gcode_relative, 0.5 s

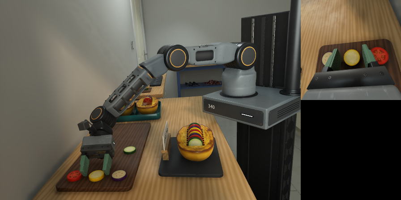R 741 -8 891, 51 67 -55, 79 -61 -1, 58. Base. Camera 902 586 1253, -52 -81 -27, -82 56 -10

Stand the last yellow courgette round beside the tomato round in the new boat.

G91 G1 X-0.5 Y0.5 Z-3.3 A0.1 B0.0 C0.0 S51.1
